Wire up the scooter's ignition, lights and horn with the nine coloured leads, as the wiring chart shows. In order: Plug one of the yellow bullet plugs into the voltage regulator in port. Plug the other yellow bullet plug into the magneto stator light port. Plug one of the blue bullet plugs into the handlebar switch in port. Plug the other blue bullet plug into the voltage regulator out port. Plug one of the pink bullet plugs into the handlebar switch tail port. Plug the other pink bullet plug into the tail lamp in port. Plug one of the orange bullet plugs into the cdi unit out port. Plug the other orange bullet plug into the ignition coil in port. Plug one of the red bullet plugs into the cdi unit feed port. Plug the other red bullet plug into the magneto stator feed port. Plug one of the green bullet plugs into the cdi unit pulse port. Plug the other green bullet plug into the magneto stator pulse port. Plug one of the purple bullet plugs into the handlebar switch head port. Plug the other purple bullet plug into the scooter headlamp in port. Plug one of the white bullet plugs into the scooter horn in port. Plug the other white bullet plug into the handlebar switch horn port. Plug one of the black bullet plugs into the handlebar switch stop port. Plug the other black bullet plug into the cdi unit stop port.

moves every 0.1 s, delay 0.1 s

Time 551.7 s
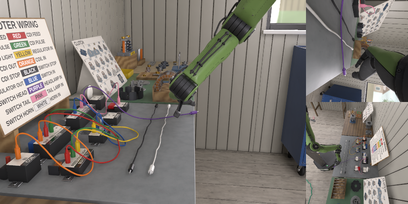C517 R533579512560553560435489575009t515530625i516563625m506544574r490540566e569509494

hold
R501501500
R504508503499500500500
R506515506497501500500
R506519506497501500500
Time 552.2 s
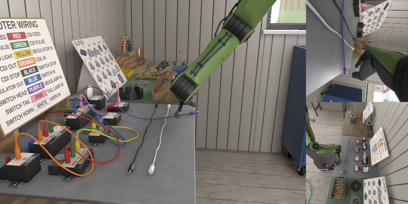C517 R533580512560553559435489575009t515530625i516563625m506544574r490540566e569509494

R505519504496501500500
R502515501497501500500
R500510500498501500500
R500506500
hold
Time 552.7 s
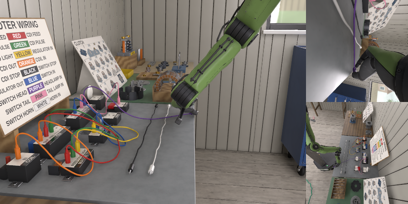C517 R535589514562556555437494577009t515530625i516563625m506544574r490540566e571512491

hold
Rt500505500i500496500
Rt500506500i500495500
Rt501506500i501494500
Rt501506500i501493500
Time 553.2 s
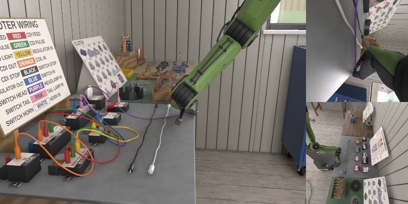C517 R535589514562556555437494578004t514533625i515562626m507544574r490540566e571512491

Rt501506500i501492500
Rt501502499i501495499
Rt502507497i502491496m500500499r500500499
Rt502513495i502486494m500500497r500500497
R501500499t502516494i503483493
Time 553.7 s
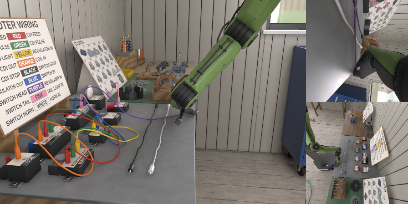C517 R535589514562556555437494578000t514536624i516559626m507544573r490540566e571512491

R500497499t502515495m500500497r500500497
R500493500501499500500t502512496i503486495m500500497r500500497
R500487500503499500500t501508498i501491498m500500497r500500497
R501482499504499500500t501507498i501492498m500500497r500500497
R500477499505498500500m500500497r500501497
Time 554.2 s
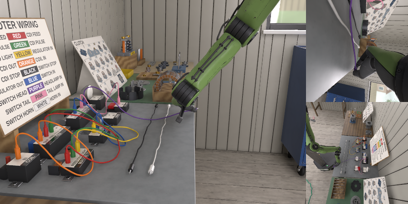C517 R535585514561555557436492576000t514536624i516558626m507544568r490540560e571511492

R500474499505497500500m500500497
R500483499503498500500r500501499
Rt501509497r500501500
R501499500t502508498
hold
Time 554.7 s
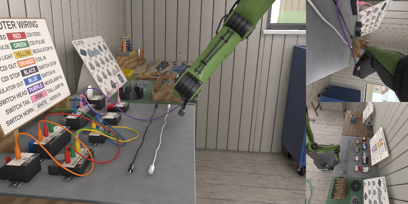C517 R535577514559551562434487574000t514536624i516558626m507544565r490542558e570506496

R499499500500500500500
R490493499500498502500
R479486496500496504500
R469481494500494507500
R463478492500493509500
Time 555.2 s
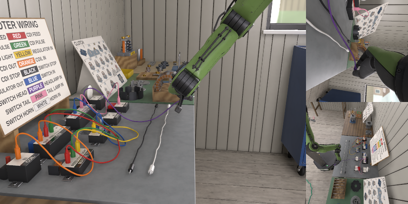C517 R529573513554553565431484571001t515535625i516558626m507544565r490542558e568505497

R460476491500493510500
R459475490500494511500
R459474489500495513500
R460474489500497514500
R460474489499498514500
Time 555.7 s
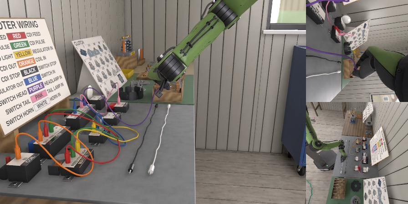C517 R507561508535563569429469563001t515535625i516558626m507544565r490542558e557498498

R460474489499499515500
R461474488498500515500
R464475488497501515500
R468477490497501514500
R473481491497501512500
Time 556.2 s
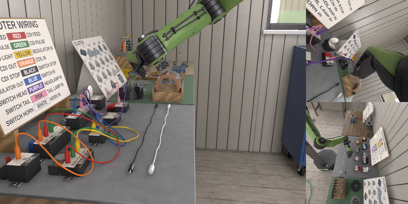C517 R486548501516573567440454565001t515535625i516558626m507544565r490542558e547493495

R478484493497501510500
R484487494497501508500
R491492497499500505500
hold
R500500500500500501500
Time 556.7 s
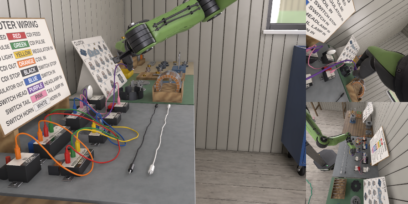C517 R476541498506577563447449568001t515535625i516558626m507544565r490542558e542491493

hold
B501500499
B505500491
B512500475
R500500500 B520499456
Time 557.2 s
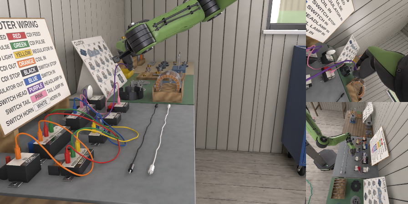C517 R477541499507578563449449569001t515535625i516558626m507544565r490542558e542491493

B527498441
B532498432
R500501501 B534498430
B532498431
B528498439
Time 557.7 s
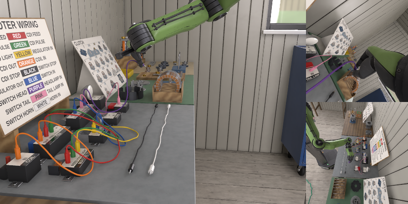C517 R486542521520577560465449578001t515535625i516558626m507544565r490542558e548491501

R501499500 B522498452
B515499469
R500499499
R500498498
hold
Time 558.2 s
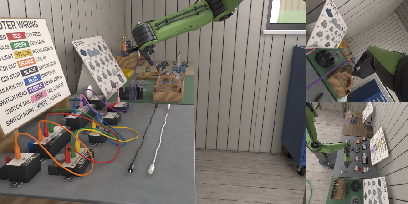C517 R494542533528577557475449582001t515535625i516558626m507544565r490542558e555491505

hold
Rt500508497
hold
hold
R500500500
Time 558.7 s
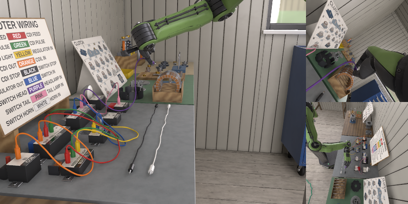C517 R494541533528577557475449582001t514535624i516558626m507544565r490542558e554491505

hold
hold
hold
R500505500e500505500
R500513500e500514500
R500521500e500521500
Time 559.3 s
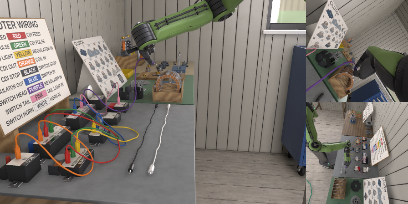C517 R494542533527577557475449582001t514535624i516558626m507544565r490542558e554492505

R499526499e501524499
R499528499e501525499
R500526499e501524499
R500523499e500522500
R500517499e499520501
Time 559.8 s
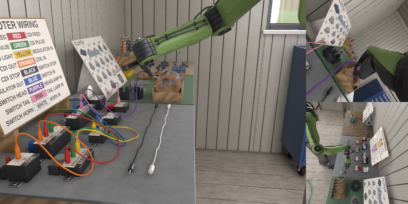C517 R494555533527578556474449582001t514535624i516558626m507544565r490542558e555504505

R499508500
hold
R500499500
hold
Rt502508498
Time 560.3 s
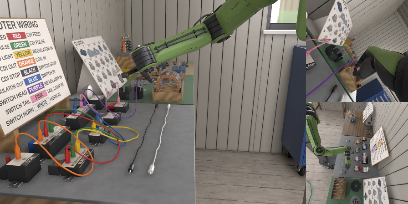C517 R494560533527577557475449582001t514535624i516558626m507544565r490542558e554509505

hold
R492497501500500503500
R483493503499501508500
R474489506498502512500
R469488508498501515500t501509497
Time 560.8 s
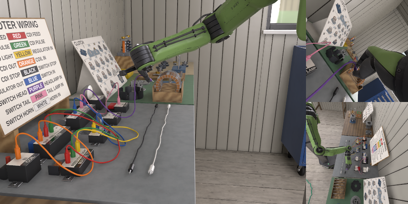C517 R491558533524579556478448583001t515535624i516558626m507544565r490542558e553509505

R467489508497501517500
R468490508496501517500t501511497i501490497r500500499
R469493507495501517500t502512497i502489496m500501499r500501499
R469495505494501517500t502513496i502487495m500501498r500501498
R470497504494501517500t502515495i502486495
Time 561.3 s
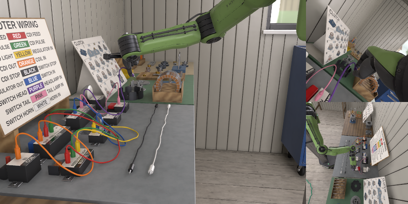C517 R473553537501587550495451587000t515536624i516558626m507544565r490542557e546510502

R472499503493501517500t502516495i502485495
R473503501492502516500
R473504499491502516500
R474506498491502515500
R474507497491502515500
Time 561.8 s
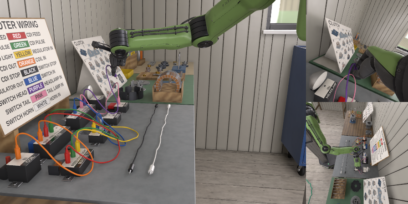C517 R456554538475590537511465593000t515536625i516558626m507545563r490543556e540513497

R475509496491503515500
R475509496491503515500
R477511496491502513500
R479512496492502512500
R486518496494500508500
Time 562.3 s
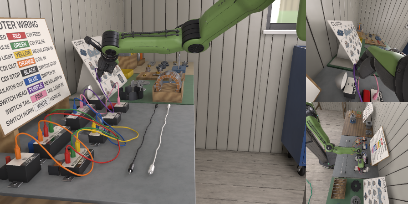C517 R442559536454586523523486596000t515536625i516558626m507545563r490543556e532516490

R494523498496497504500
R499522500498496502500t502514495i502487495m500500499
R500517501499497501500t502509497i502491497
R501510500t501508498i501493498m500500501
R500504499500499500500r500500501
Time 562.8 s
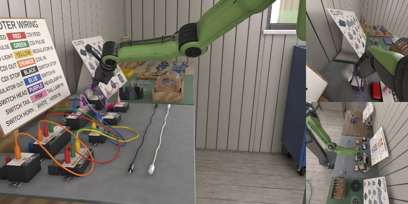C517 R438569535446583515520495598001t515536625i516558626m507545563r490543556e530519486

hold
Rm500499501r500499501
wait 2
R501501500
R501503501500499499500
R500505501500498499500
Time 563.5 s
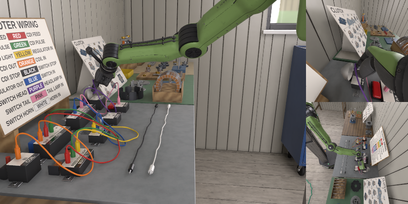C517 R438570534446583514519495598000t515536625i516559626m507544565r490542557e531520486

R500504500
R500502499500499500500i502490497m500500501r500500501
hold
hold
hold
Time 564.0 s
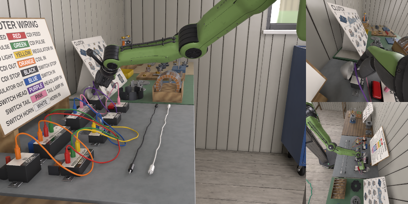C517 R438572535446583513517495598000t515536625i516558626m507544565r490542558e531520485

R500503500500499500500t501511496i501488496m500500499r500500499
R500505500t501512496m500501498
R501506500500498500500t501513496i502486495r500501498
R501507500t502515495i503484494
R501505500t502517494i503482493
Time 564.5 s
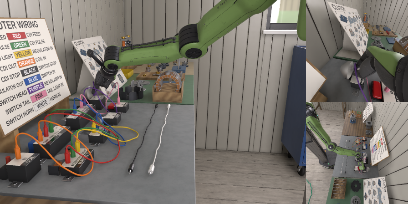C517 R438573535446583512515495599000t515536625i516558626m507545564r490542557e531520485

R500502500t502519493i503481492m500500499
R500500500t502521492i504479491
Rt502523491i504477490
hold
Rt502517494i503483494
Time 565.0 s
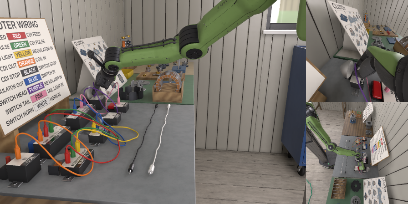C517 R438573535446583512514495599000t515536625i516557626m507545563r490543556e531520485

Rt501512497i500489496
Rt501511497
Rt501508498i500492497m500499502r500499502
Rt500501499i499500499m499499507r500499505
Rt500496499i499504499r500498509
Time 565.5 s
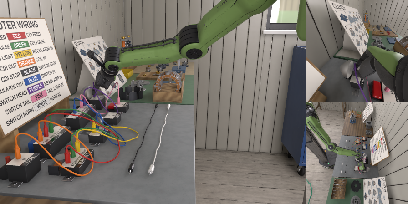C517 R438573535446583512514495599001t515536625i517558626m507545563r490543556e531520485

Rt500495499i499505499m500500508r500498507
Rt500495500r500499505
R500500500t500498500m500499503
Rm500500502
hold
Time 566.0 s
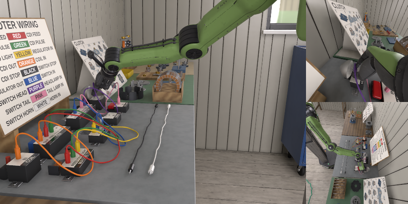C517 R438574535446583512515495599008t515530624i515563625m506543574r490540566e531520485

hold
Ri500499500
hold
R500499499
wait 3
R501498500499503500500
R500497499498505500500t500503500i500498500
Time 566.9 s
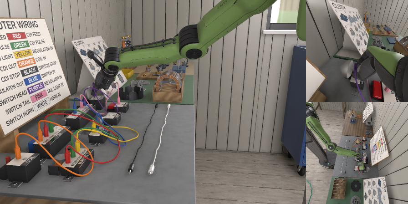C517 R438573534446583512514495599007t515531624i516563625m507544575r490540566e531520485

R500498499t500504500i500497500
Ri500497500
Rt500503500i500497500
Rt500503500i500496500
Rt500499500i500499500
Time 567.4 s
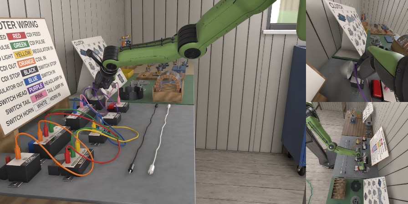C517 R438573534447584513519497598002t515534624i516560625m507544575r490540566e530520484

Rt501513496i502488496m500500498r500500498
Rt503526490i505475489m500500497r500500497
Rt504534484i506468483m500500497r500500497
R500499500m500500497r500500497
R500500500m500500497r500500497
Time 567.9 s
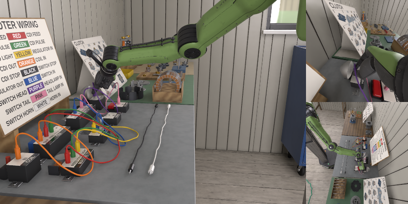C517 R438573534447584513519497598000t515537624i516557625m507544572r490540563e530520485

R500502500t504533484i506469483m500500497r500500497
R500504500500499500500i506468483m500500497r500500497
R501506500500498500500
R501509500500498500500m500500497r500501497
R502512500500498500500
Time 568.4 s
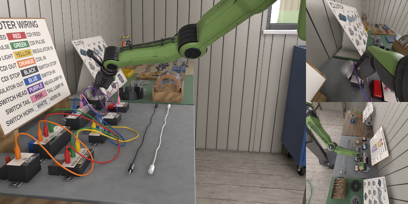C517 R438573534446583512517497599000t515537624i516557625m507544567r490541559e530520484

R502514499500498499500t504533483i507467482m500500497
R501514499500498499500m500500497r500501499
R501515500
R501511500499499499500
hold
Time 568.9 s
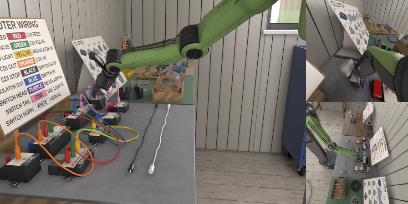C517 R438575534444582511514496599000t516537624i516557625m507544563r490542556e530521484

hold
R500503501499502498500
R499497502499504498500
R498496502499504499500
R499496501t505532484i507468482m500501500r500501500
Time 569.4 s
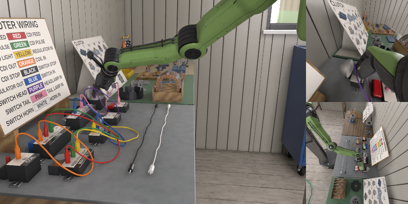C517 R438574535446584512517497599000t515537624i516557625m507544563r490542556e530520484

Rt504524490i505476488m500500502r500500502
Rt502507497i502492496m499499507r500499505
Rt501495500i500504500r500497509
Rt501494500i499506500m500500508
Rt501494501i499506501m500500505
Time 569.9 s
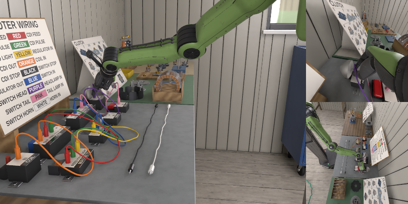C517 R438574535446584512518497598003t514534624i516560625m506543569r490540564e529520484

R502499500t501495501
R504496499501501499500t500498500i500501500m500500502
R508490497503503499500t500501500m500500501
R512479496504505499500t500501500i500499500
R515471496506506499500
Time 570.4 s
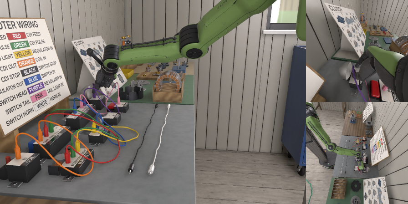C517 R440570534447584516521494598009t515529624i515564625m506543574r490540566e531520486

R516467497508504497500
R518468499510501493500
R521477502511498489500
R524488503511496486500
R525494503511495485500
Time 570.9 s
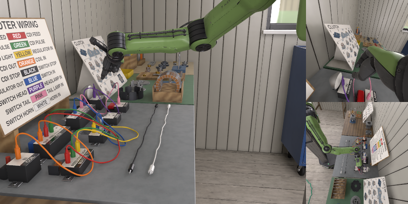C517 R450556535458585532521475595009t515530624i516564626m506543574r490540566e539515495

R525495503511494485500
R525496502511495485500
R525497502510495485500
R525498501510495484500
R525499501510495484500
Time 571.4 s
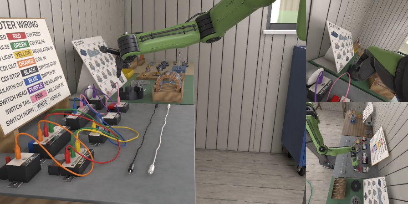C517 R465554537477586546502453588009t515530624i516564626m506543574r490540566e547509503

R525499500509496484500
R524499500509496484500
R524500499509496484500
R525501499509496483500
R524500499509497483500
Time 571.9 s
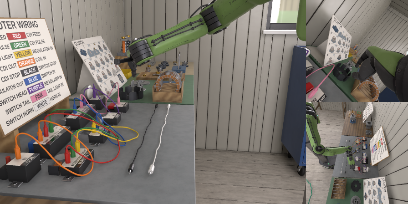C517 R479553537498580560479441578009t515530624i516564626m506543574r490540566e551502508

R523500499508497484500
R521501499507497486500
R519500499505497487500
R516500499504498489500
R513500499504499492500
